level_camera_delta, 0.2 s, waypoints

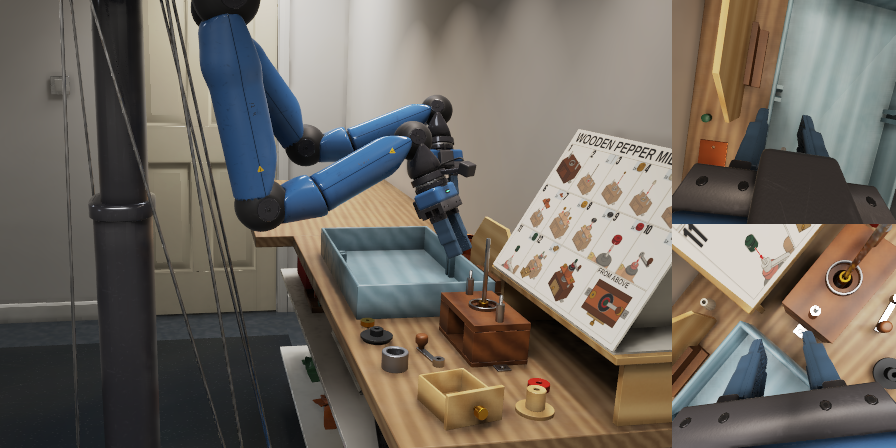R 243 359 1336, 41 88 -24, -50 0 -86, 42. L 258 333 1635, 8 92 -39, -98 0 -19, 36. Base. Camera 505, 1 23 97, 100 -2 0

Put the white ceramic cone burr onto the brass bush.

R500513500 L500512500 B500500500
